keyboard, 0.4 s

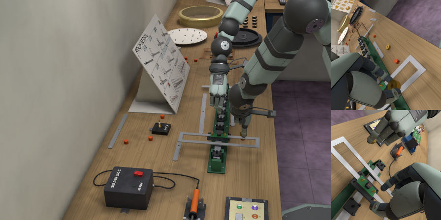R 147 704 1183, -2 100 1, -21 0 -98, 14, tips 12 21 104, 12 58 105, 5 37 61, -9 34 55. L 205 717 1065, 0 100 0, -17 0 -99, 7, tips 14 -26 104, 13 -53 106, 6 -37 52, -9 -37 47. Base. Camera 1638, -2 51 86, 100 5 0

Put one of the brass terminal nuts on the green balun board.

R> d10 f6 w61 l1 middle 0 -1 1 L> a38 f7 w35 x7
